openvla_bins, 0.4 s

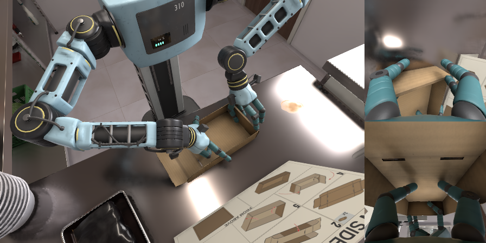R 88 64 642, 54 15 83, -52 -72 46, 37, tips 15 -22 129, 19 31 130, -19 87 119, -19 -90 117. L 226 -7 660, 39 77 50, 50 29 -82, 59, tips 19 37 131, 19 -38 131, -19 -37 131, -19 49 130. Base. Camera 617, -7 -50 -86

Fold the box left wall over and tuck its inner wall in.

128 128 128 128 128 128 91 128 128 128 128 128 128 128 128 128 128 128 128 122 125 120 117 131 125 135 128 128 128 128 128 128 128 128 128 128 121 127 128 128 128
